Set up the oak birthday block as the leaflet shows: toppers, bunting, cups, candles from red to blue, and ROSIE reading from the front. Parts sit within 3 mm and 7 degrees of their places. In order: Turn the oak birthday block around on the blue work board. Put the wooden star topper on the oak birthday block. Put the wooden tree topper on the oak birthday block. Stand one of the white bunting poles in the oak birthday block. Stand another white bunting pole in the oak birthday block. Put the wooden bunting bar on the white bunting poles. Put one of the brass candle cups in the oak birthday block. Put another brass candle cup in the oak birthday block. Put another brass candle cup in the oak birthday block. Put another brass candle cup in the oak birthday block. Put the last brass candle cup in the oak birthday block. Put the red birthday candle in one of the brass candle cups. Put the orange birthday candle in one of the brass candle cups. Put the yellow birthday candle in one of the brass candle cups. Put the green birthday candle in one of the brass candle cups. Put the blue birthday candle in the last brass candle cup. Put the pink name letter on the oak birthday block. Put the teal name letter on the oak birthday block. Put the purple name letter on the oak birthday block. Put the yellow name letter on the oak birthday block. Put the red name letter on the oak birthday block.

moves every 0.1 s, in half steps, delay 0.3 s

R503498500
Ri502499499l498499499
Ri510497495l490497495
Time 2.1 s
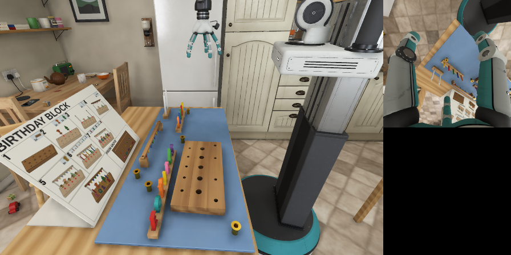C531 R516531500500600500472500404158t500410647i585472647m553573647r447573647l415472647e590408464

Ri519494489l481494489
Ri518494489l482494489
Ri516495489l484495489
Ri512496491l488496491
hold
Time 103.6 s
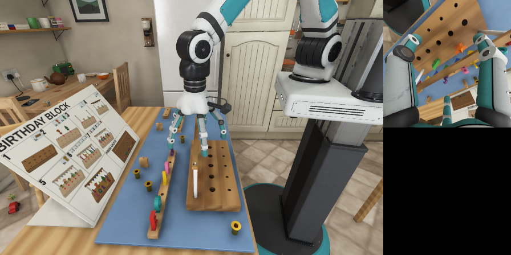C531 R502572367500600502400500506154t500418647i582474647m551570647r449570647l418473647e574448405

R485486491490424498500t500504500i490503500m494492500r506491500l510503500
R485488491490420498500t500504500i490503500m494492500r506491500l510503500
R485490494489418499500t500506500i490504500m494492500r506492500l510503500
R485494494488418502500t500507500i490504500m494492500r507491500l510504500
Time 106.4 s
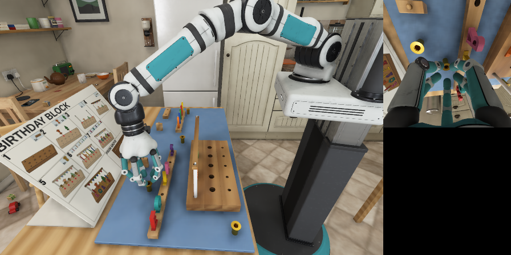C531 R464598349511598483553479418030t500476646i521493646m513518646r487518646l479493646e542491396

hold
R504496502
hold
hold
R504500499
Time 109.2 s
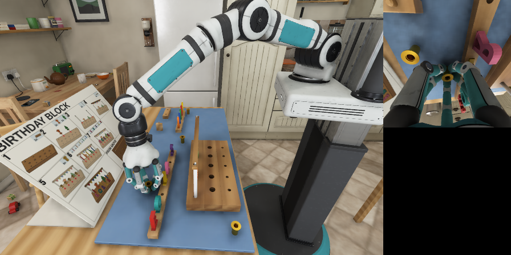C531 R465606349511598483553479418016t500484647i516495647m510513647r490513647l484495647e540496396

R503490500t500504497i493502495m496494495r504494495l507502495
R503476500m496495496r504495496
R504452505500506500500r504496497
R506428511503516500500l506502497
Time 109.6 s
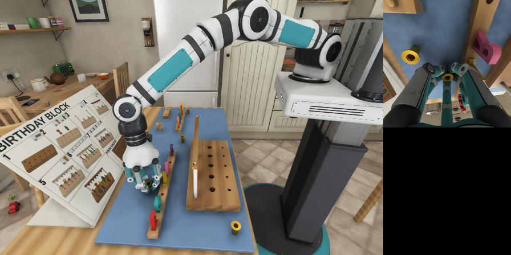C531 R465606349511598483553479418012t500485647i514496647m508511648r491511647l486496648e540496396

R514408517504528499500
R526396520507542499500
R543394521510554500500
R564400518512566498500
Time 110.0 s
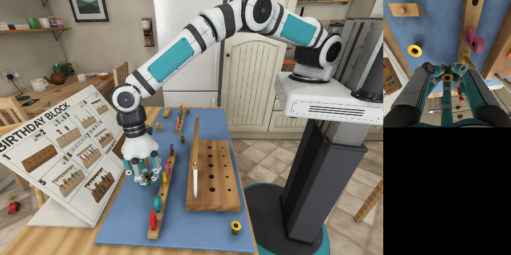C531 R465597350510598483548480415011t500486647i513496647m508510647r492511647l487496647e543489397

R581414514510574500500
R594430511508578501500
R599450507507580502500
R601470503506580501500
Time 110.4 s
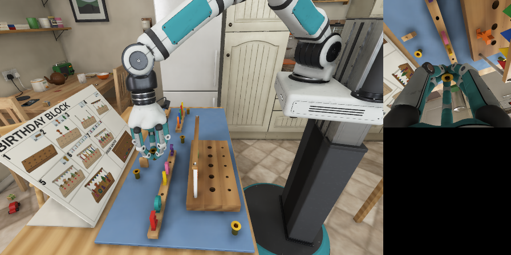C531 R473575354504599486511486402011t500486647i513496647m508510647r492511647l486496647e555467400

R597488501504578502500i494501497m497496498r503496498l507501497
R590504499501576504500
R583518497499572506500
R571534496499570506500
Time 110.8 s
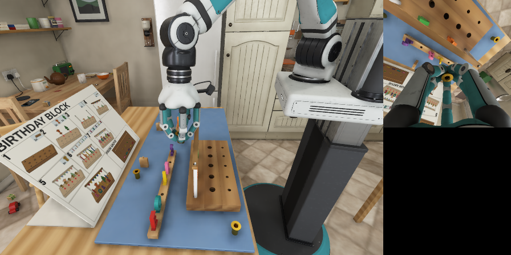C531 R494564355495599491453490412011t500486647i513496647m508510647r492511647l486496647e573449404

R561544496497568505500
R549560496495564507500
R533574499495562507500
R516584500495556507500
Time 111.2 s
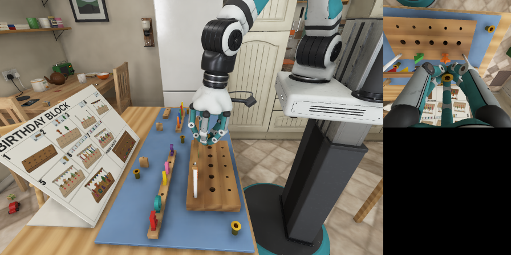C531 R511568355487599496415487449011t500486647i513496647m508511647r492511647l487496647e584443404

R498582501495542507500
R490572503497528505500
R488552505
R493530504498504501500
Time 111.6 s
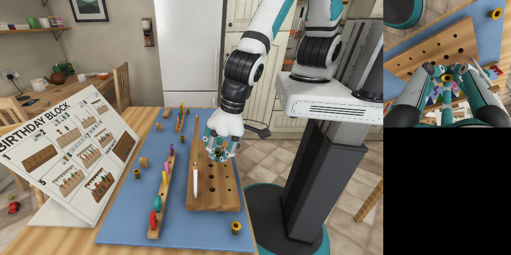C531 R518584354481598500402481493011t500486647i513496647m508510647r492511647l487496647e582446398

R497510503
hold
hold
R501500502
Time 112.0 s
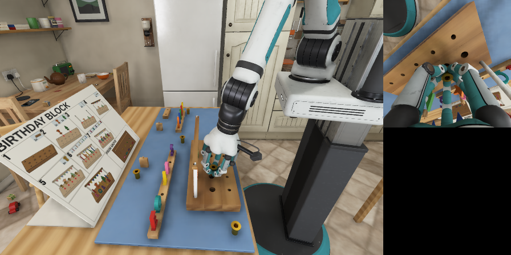C531 R516596354479598501402479506011t500486647i513496647m508510647r492511647l487496647e575453393

R500502500
hold
R501500502
R503504503
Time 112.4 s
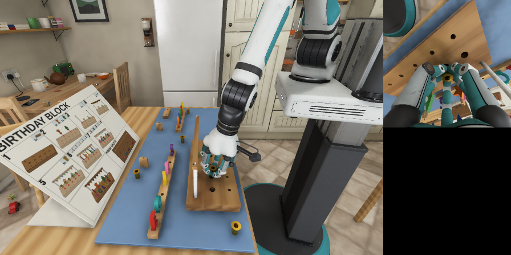C531 R515597354479598501402479506011t500486647i513496647m508510647r492511647l487496647e575453393

R503506503
R501506502
R501506502
R501506502
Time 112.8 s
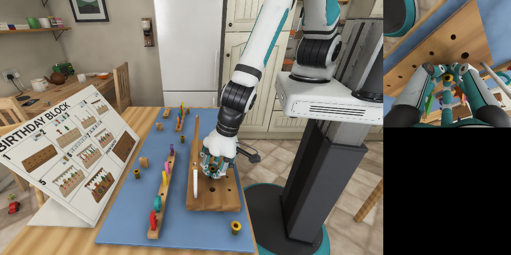C531 R515598354479598501402479506011t500486647i513496647m508510647r492511647l487496647e574454392

R501506502
hold
hold
hold
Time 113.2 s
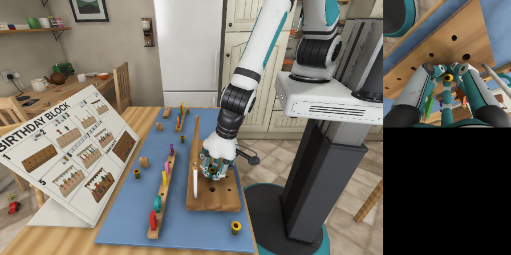C531 R515600354479598501402479506011t500486647i513496647m508510647r492511647l487496647e573455392

Ri496500498m498497498r503497498l505501497
R503496500t500501499i499500499m499499499r501499499l502500499
Rt500499500i501500500m500501500r500501500l499500500
Rm500501500r499501500
R501496502t500499500m500501500l499500500
Rt500499500i501500500m501501500r499501500l499499500
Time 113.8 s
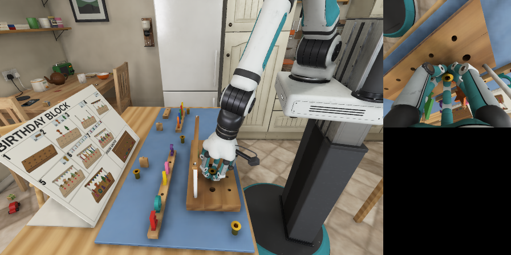C531 R515600354479598501402479506012t500486647i514496647m509511647r492511647l486496647e573455391

Rt500497500i503499500m502502500r498502500l497499500
Rt500494500i506498500m504506500r496506500l494498500
Rt500492500i508497500m505507500r495507500l492497500
R501496502
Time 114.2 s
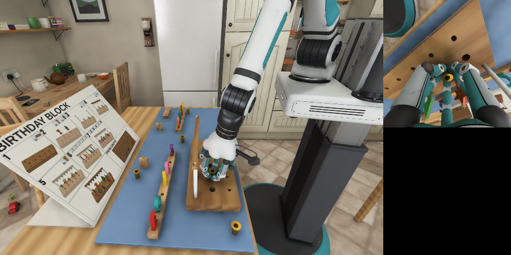C531 R515600354479598501402479506015t500484647i515496647m509512647r491512647l485495648e573455391

R501492502t500497500m502504500l496499500
R501488502r499502500
R503482500
R506474495500502500500
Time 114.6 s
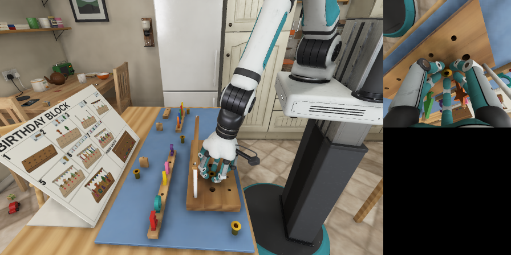C531 R515599354479598501402479506030t500476647i522493647m514518647r486518647l478493647e573455392

R514468476
R520468452
R529474425
R532480404
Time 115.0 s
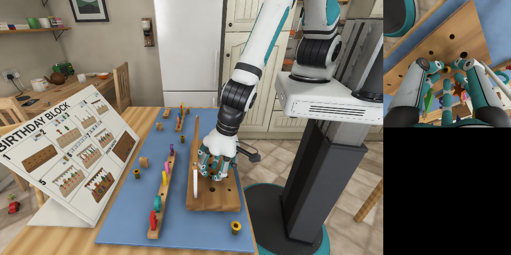C531 R515596354479598501402479506033t500476647i523493647m514520647r485520647l476492647e575453393

R532490391
R529502391
R523516401
R515526420
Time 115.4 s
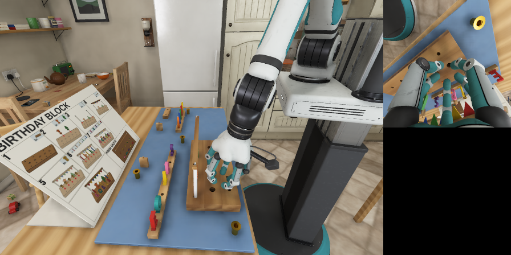C531 R521590338479598502402479507033t500476647i523493647m514520647r485520647l476493647e580453388

R506528451
R504526479
R502516496
hold
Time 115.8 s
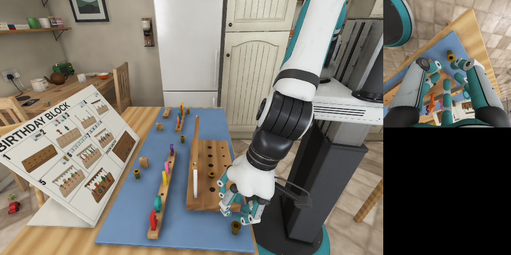C531 R525594317479598502402479507033t500476647i523493647m514520647r485520647l476493647e581461376

hold
hold
hold
hold
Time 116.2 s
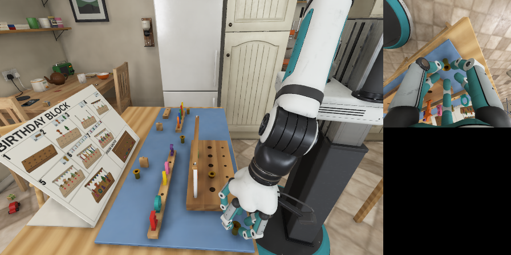C531 R526598314479598502402479507033t500476647i523493647m514520647r485520647l476493647e580464373

hold
R498498501
hold
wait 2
R501502502
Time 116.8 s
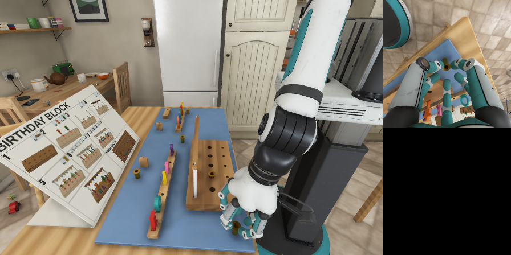C531 R525598314479598501402479507033t500476647i523493647m514520647r485520647l476493647e580464373

R501506502
R501510502
R501516502
R501518502
R503518503
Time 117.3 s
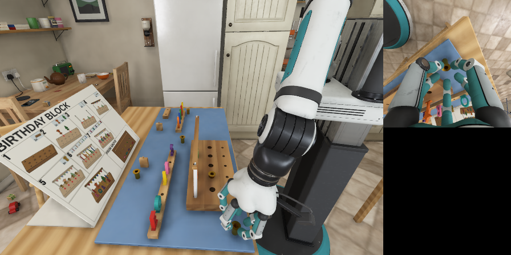C531 R525598314479598501402479507033t500476647i523493647m514520647r485520647l476493647e580465373

R503518503
R501516502
R500512500
R501508502
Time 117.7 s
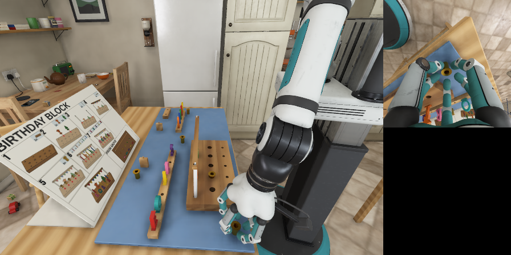C531 R525602314479598501402479507033t500476647i523493647m514520647r485520647l476493647e579467371

hold
hold
hold
Rt500504500i495501500m498496500r503496500l505501500
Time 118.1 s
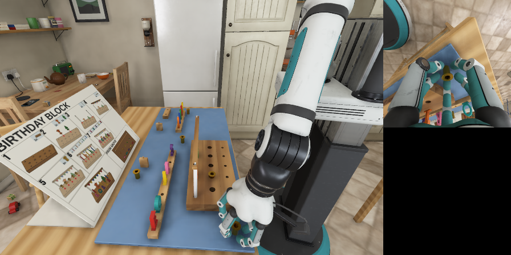C531 R525606314479598501402479507033t500476647i523493647m514520647r485520647l476493647e578469370

Rt500506500i494502500m497495500r504495500l507502500
Ri494502499l507502499
Rt500506500i494502499m496495499r504495499l507502499
Rt500506499i494502499m496495499r504495499l506502499
Rt500506500m496495500r504495500l505502500
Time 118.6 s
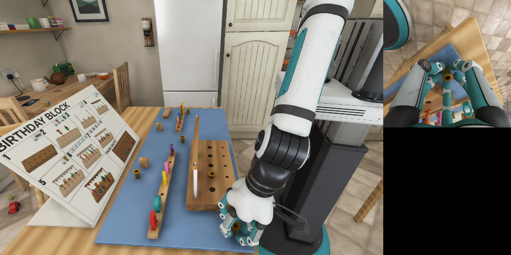C531 R525606314479598501402479507025t500480647i520494647m512517647r488517647l481494648e578469370

Rt500505500i495502500m497496500r503496500l505502500
Rt500501499i499500499m499499499r501499499l502501499
Rt500503497i494502497m496495496r504495496l506502496
hold
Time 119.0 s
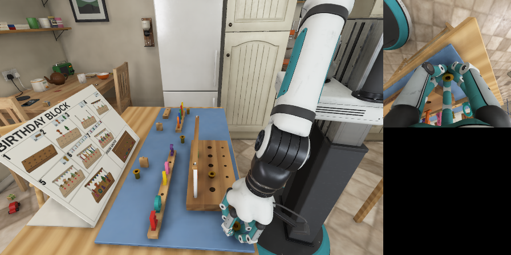C531 R525606314479598501402479507014t500486647i514495647m509512647r491512647l486496647e578469370

R501492502l506501497
R501478504m497496497
R499462521
R494452546
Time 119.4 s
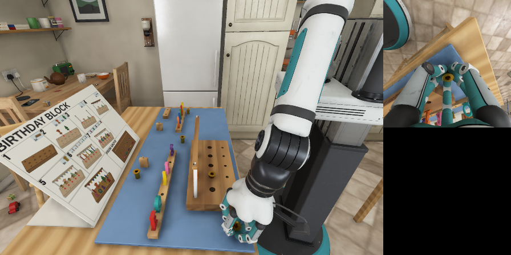C531 R525606314479598501402479507012t500486646i514496647m508511646r492511646l487496647e578469370

R489450571
R485454595
R483464609
R483474615
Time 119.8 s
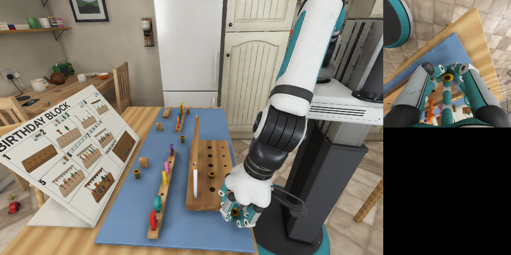C531 R524598320479598501402479507012t500486646i514496647m508511646r492511646l487496647e579463375

R481484616
R481492616
R485502605
R487514588
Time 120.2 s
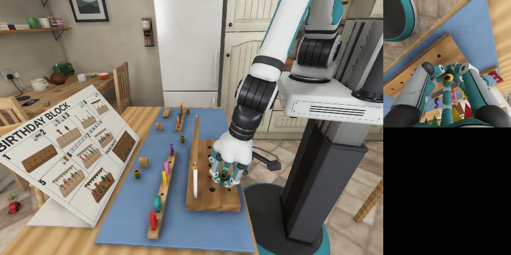C531 R520591344479598501402479507012t500486646i514496647m508511646r492511646l487496647e580452389

R491522562
R495528532
R500522513i494501497m498497499r503497498l506500497
hold
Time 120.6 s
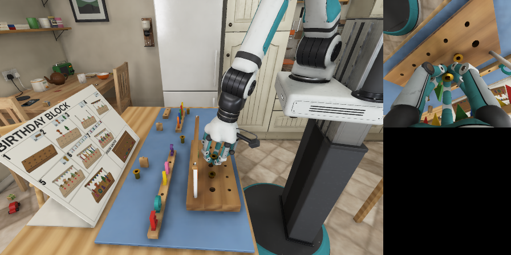C531 R517593365479598501402479507012t500486646i514496647m508511646r492511646l487496647e578448399

hold
hold
hold
R500502500
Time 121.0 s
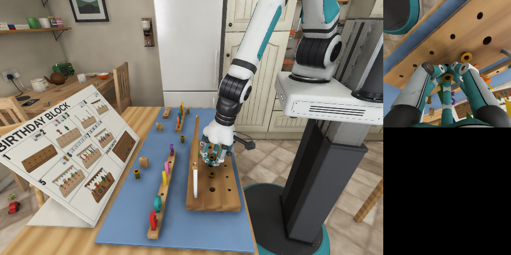C531 R516597367479598501402479507012t500486646i514495647m509511647r492511646l487496647e575450399

R500504500
R500506500
R501506502
R501506502
R503506503
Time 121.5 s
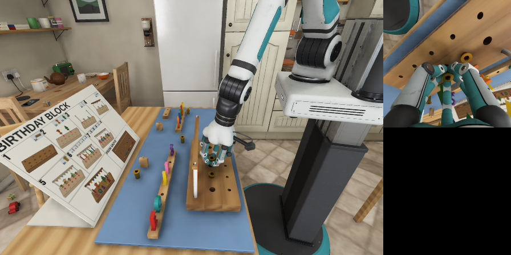C531 R516597367479598501402479507012t500486646i514495647m508511647r492511646l487495647e575450398

R501506502
R501506502
hold
Rt500503499i494502496m497496497
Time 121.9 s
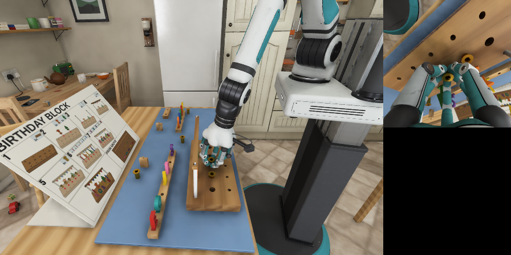C531 R516599367479598501402479507012t500486646i514495647m508511647r492511646l487495647e573451398

hold
hold
Rt500501499i497501498m499498499r501499499l503501498
Rt500500499i500500501m500500501r501500500l501500500
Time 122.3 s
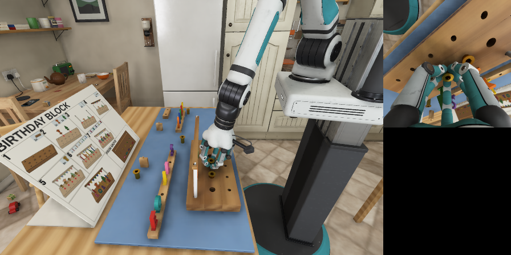C531 R516600367479598501402479507012t500486646i514495647m508511647r492511646l487495647e573452397

R501496502t500499500i501500500m500501500r500501500l499500500
Rt500499500m500501500r499501500
Rt500499500i501500500m501501500l499499500
R503496500t500498500m501501500r499501500l499499500
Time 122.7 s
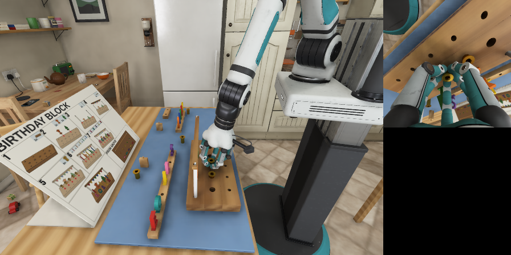C531 R516600367479598501402479507013t500485646i514495646m509512647r491512647l487495647e573452397

Rt500495500i504498500m503504500r497504500l495498500
Rt500492500i508498500m505507500r495507500l491498500
hold
R503496503l495499500
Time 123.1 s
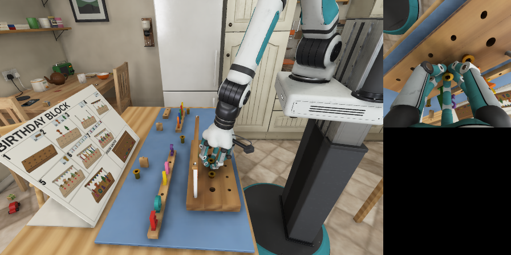C531 R516600367479598501402479507016t500484646i515495647m510513647r491513647l485495647e573452398

R503492503m501502500
R501488502
R503484503
R506478508
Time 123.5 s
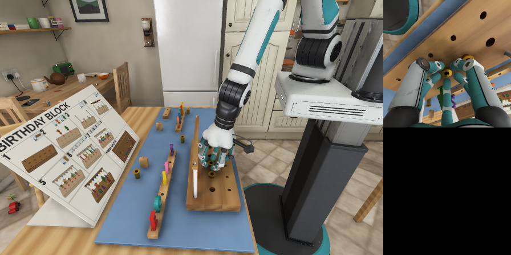C531 R516600367479598501402479507031t500476646i522493647m514519647r486519647l478493647e573452398

R514480530500498500500
R523484556500494500500
R530488587500488500500
R532492606502482499500
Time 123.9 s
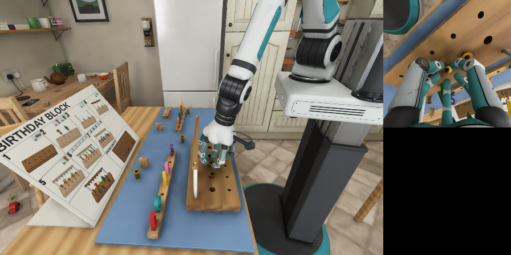C531 R516596368479598501402479507032t500476646i523493647m514520647r486519647l477493647e575450399

R524496602500476497500
R514498587500474497500
R506498580502474499500
R499500571502472499500
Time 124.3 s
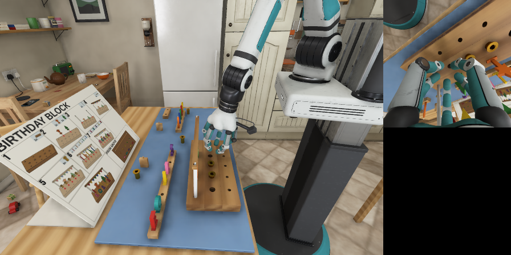C531 R522594385479598500402479498033t500476646i523493647m514520647r486519647l477493647e579444409

R489500563502470499500
R486500558502470499500
R484500557500470500500
R473502553500466500500
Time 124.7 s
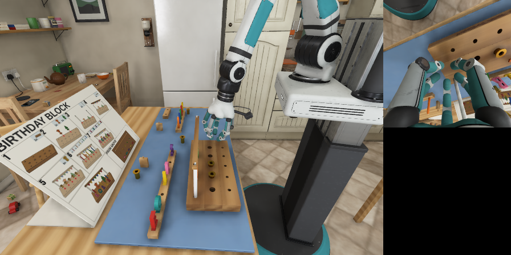C531 R523594402481598496404481479033t500476646i523493647m514520647r486519647l477493647e580442418

R453504546500458500500
R438504541501454502500
R424504524500452503500
R409504502498452504500
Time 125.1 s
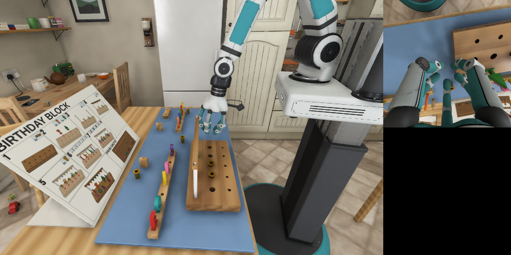C531 R518594414484598491412481457033t500476646i523493647m514520647r486519647l477493647e577443425

R412504484500462503500
R427502474498476501500
R454502476498486501500
R479506487
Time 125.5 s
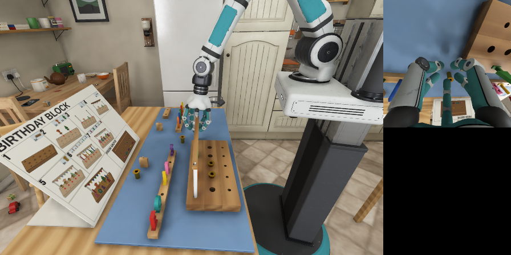C531 R501596419487598485432480429033t500476646i523493647m514520647r486519647l477493647e566449429

R493506495
hold
hold
hold
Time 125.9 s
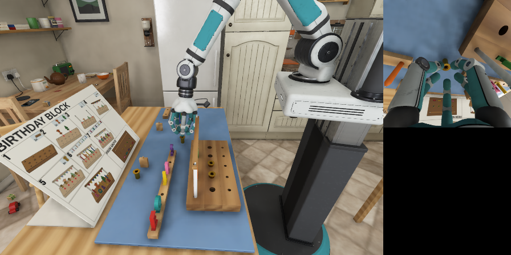C531 R490597414488598483442480421033t500476646i523493647m514520647r486519647l477493647e560455427

hold
R501500502
R501504502
R501510502
R501516502
R504518502
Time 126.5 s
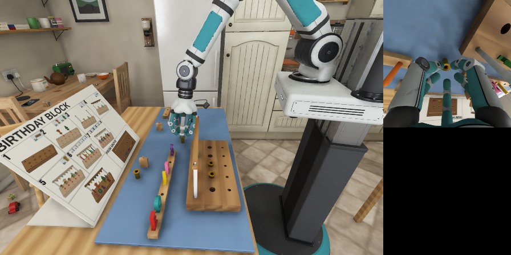C531 R489598414488598483442479421033t500476646i523493647m514520647r486519647l477493647e559455427

R504518502
R503518500
R501516502
R501512502
